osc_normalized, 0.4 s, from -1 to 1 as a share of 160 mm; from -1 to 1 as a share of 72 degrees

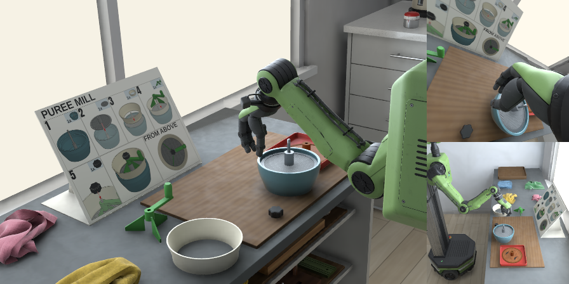R 603 -295 154, -8 -2 -100, 91 -42 -6, 23, tips 15 28 124, 24 66 125, 6 66 125, -10 40 66. Base. Camera -189 808 764, 59 -70 -40, -78 -62 -5

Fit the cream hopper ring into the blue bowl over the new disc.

[0.066, 0.469, -0.086, 0.013, 0.033, 0.217, 0.52, 0.000, 0.000, 0.000, 0.000, 0.000, 0.000, 0.000, 0.000, 0.000, 0.000, 0.000, 0.000, 0.000, 0.000, 0.000]
